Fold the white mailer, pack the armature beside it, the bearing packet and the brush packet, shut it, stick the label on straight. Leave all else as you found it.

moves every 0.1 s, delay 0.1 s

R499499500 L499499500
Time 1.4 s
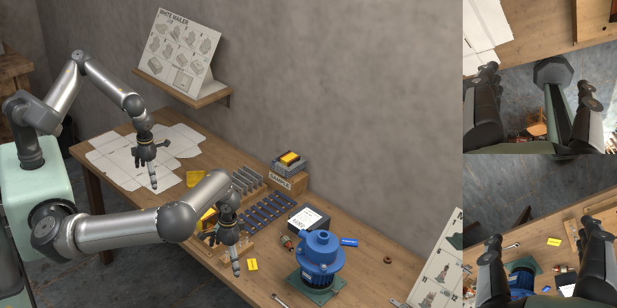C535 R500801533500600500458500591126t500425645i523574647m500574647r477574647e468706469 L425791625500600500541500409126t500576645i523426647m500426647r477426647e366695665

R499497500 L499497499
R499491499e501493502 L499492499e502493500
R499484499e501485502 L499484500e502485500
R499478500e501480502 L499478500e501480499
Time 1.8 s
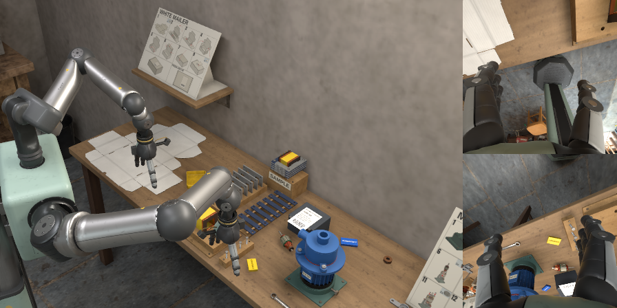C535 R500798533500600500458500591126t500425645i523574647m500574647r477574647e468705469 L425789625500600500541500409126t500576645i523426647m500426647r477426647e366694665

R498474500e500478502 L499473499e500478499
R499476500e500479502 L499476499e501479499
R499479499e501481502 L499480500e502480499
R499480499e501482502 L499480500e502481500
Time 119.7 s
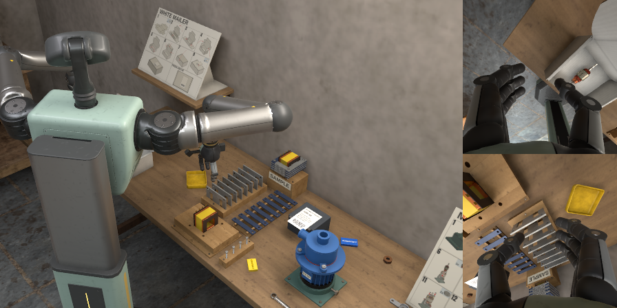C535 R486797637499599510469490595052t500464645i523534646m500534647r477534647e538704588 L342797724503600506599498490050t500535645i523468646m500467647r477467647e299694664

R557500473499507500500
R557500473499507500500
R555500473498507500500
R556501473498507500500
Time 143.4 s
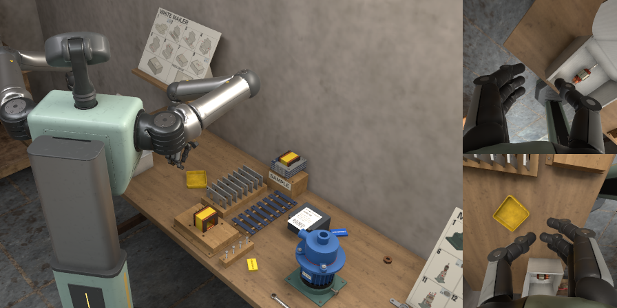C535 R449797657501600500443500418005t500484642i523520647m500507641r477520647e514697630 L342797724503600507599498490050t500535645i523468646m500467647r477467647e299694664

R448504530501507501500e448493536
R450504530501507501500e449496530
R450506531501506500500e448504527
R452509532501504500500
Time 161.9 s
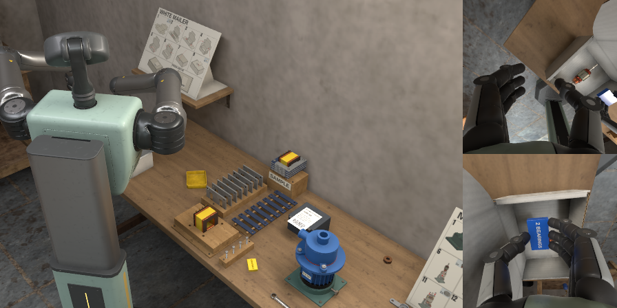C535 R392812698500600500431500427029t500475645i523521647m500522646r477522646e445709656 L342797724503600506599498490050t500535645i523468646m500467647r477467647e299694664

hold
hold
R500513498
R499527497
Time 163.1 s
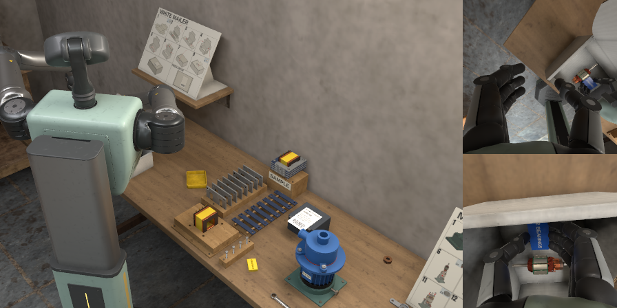C535 R391834698500600500431500427029t500475645i523521646m500521646r477521646e438725653 L342797724503600507599498490050t500535645i523468646m500467647r477467647e299694664

hold
hold
R502503498t500510497i500495499m500495499r500495499
R502502498t500503499i500498500m500498500r500498500
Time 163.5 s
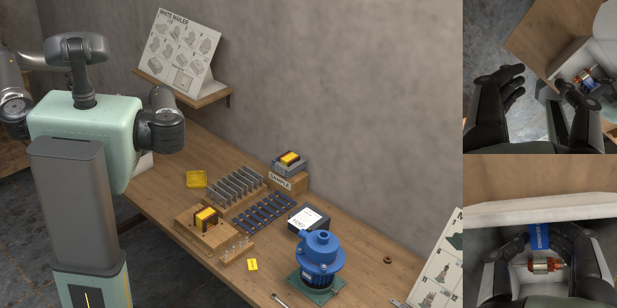C535 R391834698500600500431500427029t500475645i523521646m500521646r477521646e438725653 L342797724503600507599498490050t500535645i523468646m500467647r477467647e299694664

Rt500499500i500501500m500501500r500501500
R502501498
Rt500499500i500501500m500501500r500501500
R501500498i500502500m500502500r500502500
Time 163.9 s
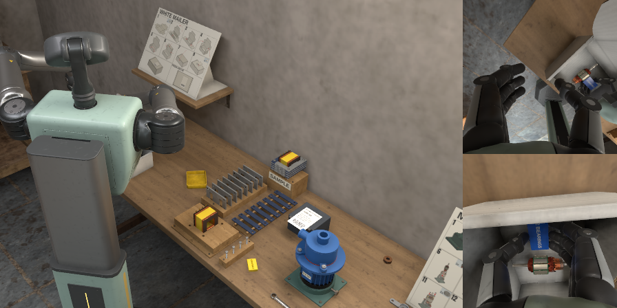C535 R391834698500600500431500427032t500473645i523522646m500522646r477522646e439725653 L342797724503600506599498490050t500535645i523468646m500467647r477467647e299694664

R501496498t500497500i500504500m500504500r500504500
R501489498t500493500i500510500m500510500r500509500
R501479498t500492500i500509500m500509500r500509500
R501471498t500495500
R501465498
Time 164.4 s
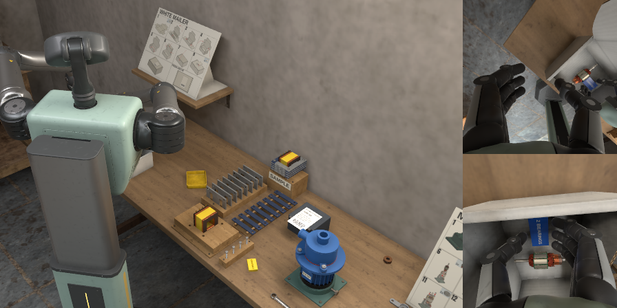C535 R391829698500600500431500427044t500468645i523530646m500530646r477529646e441721654 L342797724503600506599498490050t500535645i523468646m500467647r477467647e299694664

R501460499
R501463499
R501469499
R500482498
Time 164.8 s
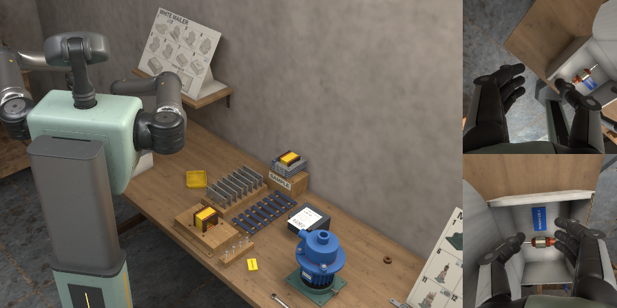C535 R391814698500600501431500427049t500466645i523532646m500532646r477532646e445712656 L342797724503600506599498490050t500535645i523468646m500467647r477467647e299694664

hold
hold
hold
R512495486500501500500t500499500
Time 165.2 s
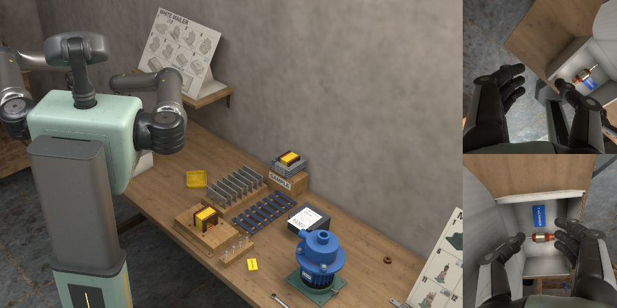C535 R391809698500600500431500427049t500466645i523532646m500532646r477532646e446709656 L342797724503600506599498490050t500535645i523468646m500467647r477467647e299694664

R523491472500502500500e536490501
R532487463500504500500
R537485458500505500500e548482494
R541486457500509500500e547480491
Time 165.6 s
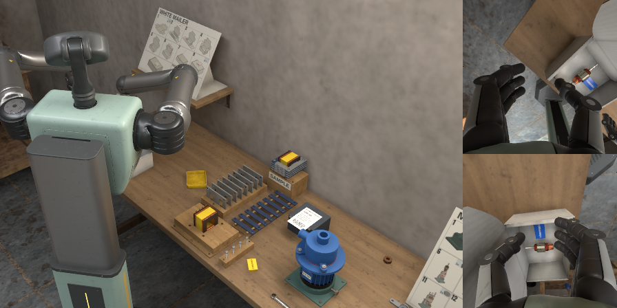C535 R402805686500600501428501430049t500466645i523532646m500532646r477532646e460705656 L342797724503600506599498490050t500535645i523468646m500467647r477467647e299694664

R543488459499514500500e550486487
R547491464499521500500
R552495467499528500500
R554495472500533500500
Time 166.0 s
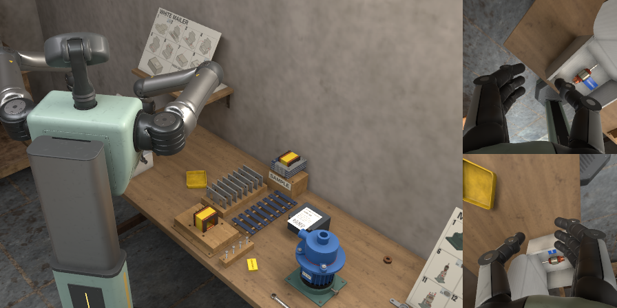C535 R422801670500600501413501451049t500465645i523532646m500532646r477532646e483699650 L342797724503600506599498490050t500535645i523468646m500467647r477467647e299695664

R555497472499536500500
R555497472499537500500e548500466
R554497474500536500500e543489463
R554497474500536500500e541490458
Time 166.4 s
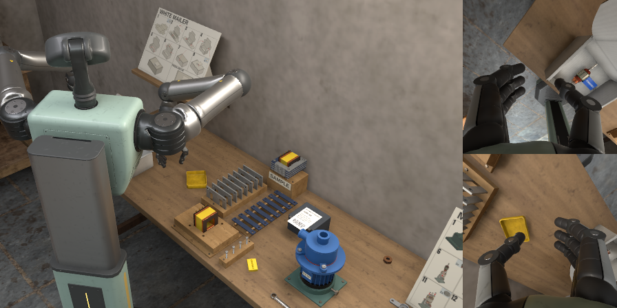C535 R443800660500600500400500496049t500465645i523532646m500532646r477532646e507700637 L342797724503600506599498490050t500535645i523468646m500467647r477467647e299694664

R553497473499536499500e541499454
R553498472499536499500e539505449
R553500472500536500500e534508444
R552502471500536500500e531510440
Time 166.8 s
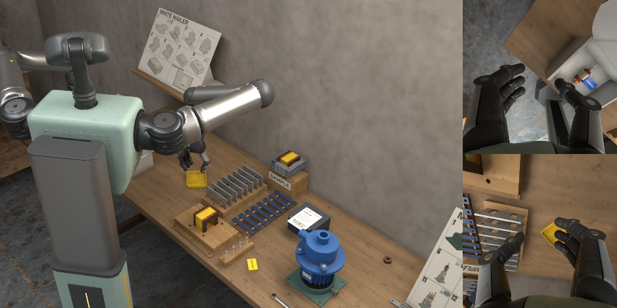C535 R470799647500600500417500556049t500465645i523532646m500532646r477532646e526698616 L342797724503600506599498490050t500535645i523468646m500467647r477467647e299694664

R550502470500535499500e525510440
R550503467500536499500e519514436
R549504467500536500500e512518434
R549504466499536500500
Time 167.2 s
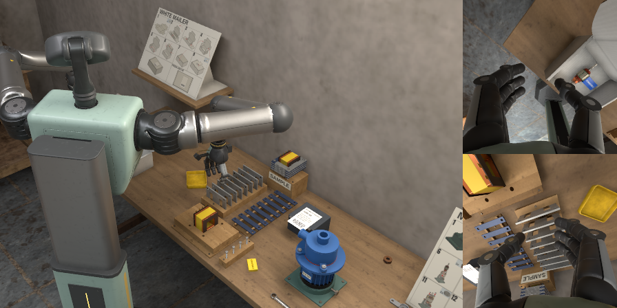C535 R493800635500600501458499591049t500465645i523532646m500532646r477532646e538704587 L342797724503600506599498490050t500535645i523468646m500467647r477467647e299694664

R548505465499536499500
R541506462500535499500
R536506457500536499500e491511440
R531506452500537499500e487499443
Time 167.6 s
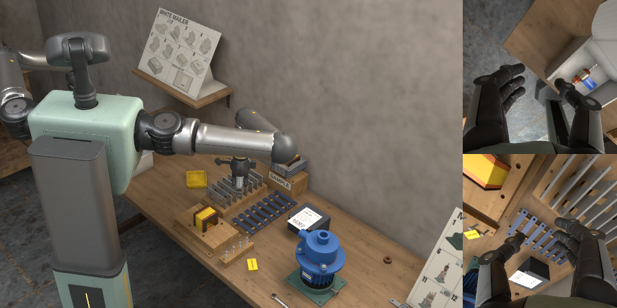C535 R511803622499600500505500600049t500465645i523532646m500532646r477532646e539712557 L342797724503600507599498490050t500535645i523468646m500467647r477467647e299694664

R528507447500537499500e483488446
R524507446500536499500e480478450 Le502501501
R519506447500536499500e478477456
R512508444500536499500e473486456
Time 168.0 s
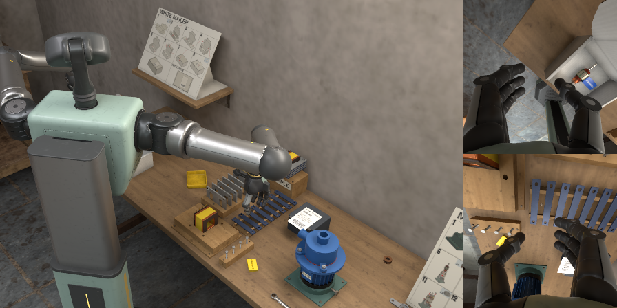C535 R525806597500600500563500578050t500465645i523532646m500532646r477532646e531708532 L342797724503600507599498490050t500535645i523468646m500467647r477467647e299694664

R505511444500536500500e469493455
R496514444500534500500e467497459
R491516448500531500500e468498465
R489524457500525500500e475502475
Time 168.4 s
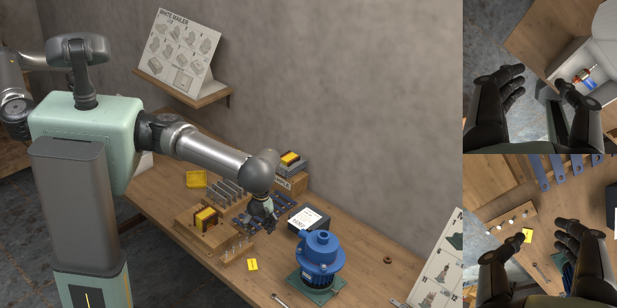C535 R527812573500600500594500534050t500465645i523532646m500532646r477532646e518703512 L342797724503600507599498490050t500535645i523468646m500467647r477467647e299695664

R489532466500518499500e482508483
R491535476500510499500e490514490
R492532484500504500500
R495520492
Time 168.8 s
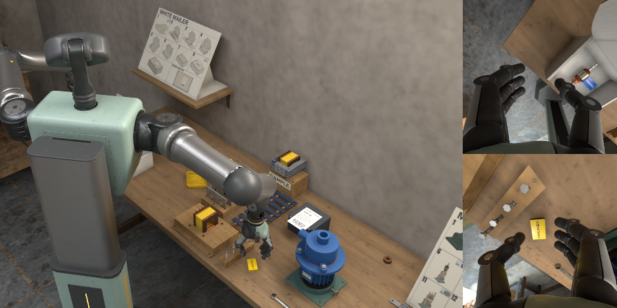C535 R523826559500600500599500511050t500465645i523532646m500532646r477532646e510706503 L342797724503600507599498490050t500535645i523468646m500467647r477467647e300695664

hold
hold
hold
hold
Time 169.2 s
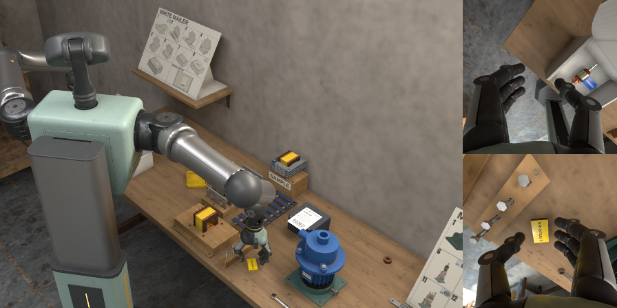C535 R523830558500600500599500511050t500465645i523532646m500532646r477532646e510708503 L342797724503600506599498490050t500535645i523468646m500467647r477467647e300695664

hold
hold
R499499500
R498499500
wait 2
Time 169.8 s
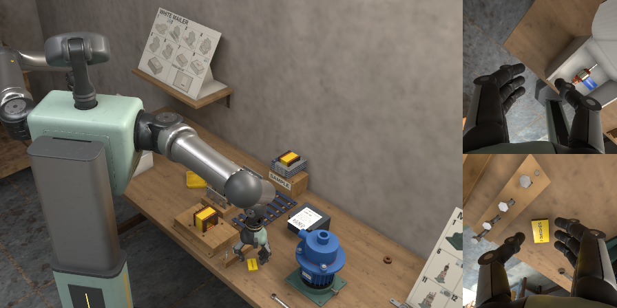C535 R522829558500600500599500511050t500465645i523532646m500532646r477532646e510708503 L342797724503600507599498490050t500535645i523468646m500467647r477467647e300695664

hold
R500506496
R501513494
R501516496
R500514498
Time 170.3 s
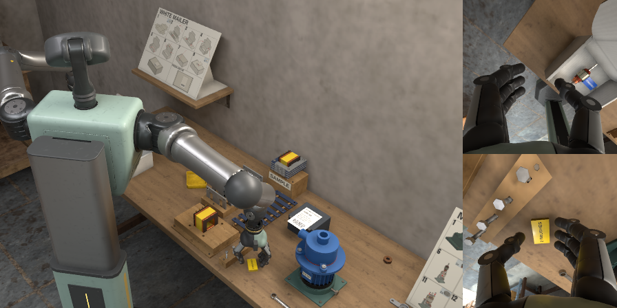C535 R523832557500600500599500511050t500465645i523532646m500532646r477532646e510709503 L342797724503600507599498490050t500535645i523468646m500467647r477467647e300695664

R499508499
Ri500501501m500501501
R499505499i500501501m500501501r500501501
hold
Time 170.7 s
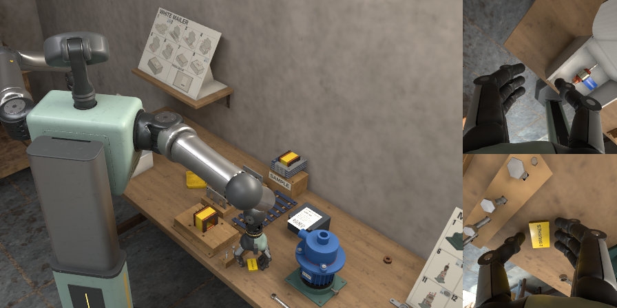C535 R523835557501600500599499511049t500466644i523533646m500533646r477533646e511711504 L342797724503600506599498490050t500535645i523468646m500467647r477467647e300695664

Rt500501501i500499501m500499501r500499501
R499503499t500505501i500496501m500496501r500496501
R499502499t500508500i500492500m500492500r500492500
R499502499t500511500i500489500m500489500r500489500
R499502499t500513500i500488500m500487500r500487500
Rt500503500i500499500m500499500r500499500
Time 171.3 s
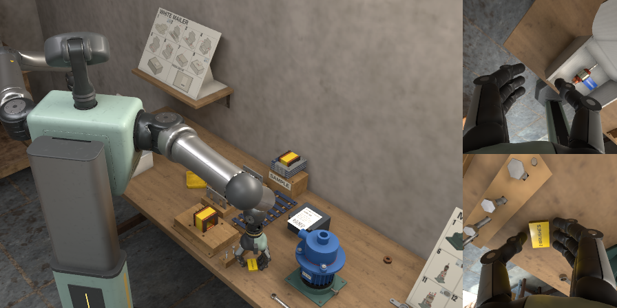C535 R523835557501600500599499511040t500470645i523528647m500528647r477528647e510711504 L342797724503600506599498490050t500535645i523468646m500467647r477467647e300695664

Rt500506498i500498499m500497499r500497499
Rt500509497i500496499m500496499r500496499
R500501499t500511497i500494499m500494499r500494499
R499498499r500494499
